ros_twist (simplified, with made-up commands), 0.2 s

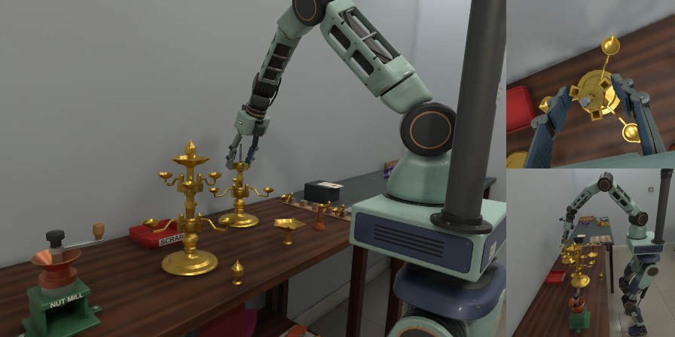R 649 -78 212, 40 -4 -91, -13 -99 -1, 67. Base. Camera -216 786 413, 67 -72 -18, -73 -68 3

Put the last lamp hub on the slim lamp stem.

twist: {linear: {x: 0.000, y: 0.000, z: 0.000}, angular: {x: 0.00, y: 0.00, z: 0.00}}
gripper: {position: 0.077}
cmd_vel: {linear: {x: 0.000, y: 0.000}, angular: {z: 0.00}}
